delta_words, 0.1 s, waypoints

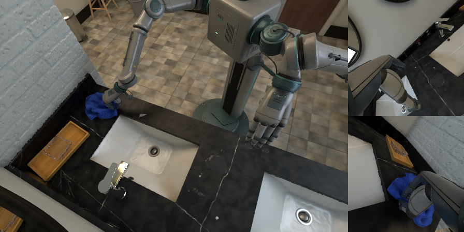R -412 827 549, -19 98 -6, -93 -19 -32, 1, tips 16 29 119, 20 45 118, 5 44 121, -12 48 119, -28 50 106. L 201 519 258, 0 100 0, 50 0 87, 93, tips 15 10 122, 21 -103 119, 4 -105 123, -13 -106 119, -28 -102 98. Camera 1643, -8 86 50, 100 9 0

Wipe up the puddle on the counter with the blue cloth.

R right 1 up 4 tipaway 0 close 1t503529488i499485492m501493496r500500500 L right 1
